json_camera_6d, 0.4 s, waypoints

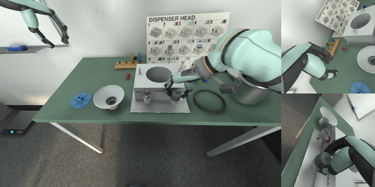R 133 2 375, 5 67 74, -91 -27 31, 37, tips 12 14 105, 20 64 106, 5 63 106. L -246 -155 298, 5 66 75, -55 64 -53, 26, tips 12 -20 104, 21 -58 106, 5 -58 106. Base. Camera 393, -5 -66 -75
{"right": {"position": [0.133, 0.002, 0.375], "rotation": [-0.411, 0.691, -0.594, -0.910, -0.274, 0.311], "gripper": 0.037, "thumb": [0.012, 0.014, 0.105], "index": [0.020, 0.064, 0.106], "middle": [0.005, 0.063, 0.106]}, "left": {"position": [-0.246, -0.155, 0.298], "rotation": [0.835, 0.382, -0.397, -0.548, 0.645, -0.533], "gripper": 0.026, "thumb": [0.012, -0.020, 0.104], "index": [0.021, -0.058, 0.106], "middle": [0.005, -0.058, 0.106]}, "base": [0.000, 0.000, 0.000]}

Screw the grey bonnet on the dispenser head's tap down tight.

{"right": {"position": [0.133, 0.001, 0.377], "rotation": [0.155, 0.732, -0.663, -0.987, 0.149, -0.065], "gripper": 0.016, "thumb": [0.012, 0.017, 0.105], "index": [0.020, 0.057, 0.106], "middle": [0.005, 0.054, 0.106]}, "left": {"position": [-0.246, -0.155, 0.299], "rotation": [0.835, 0.382, -0.397, -0.548, 0.644, -0.533], "gripper": 0.026, "thumb": [0.012, -0.020, 0.104], "index": [0.021, -0.058, 0.106], "middle": [0.005, -0.059, 0.106]}, "base": [0.000, 0.000, 0.000]}
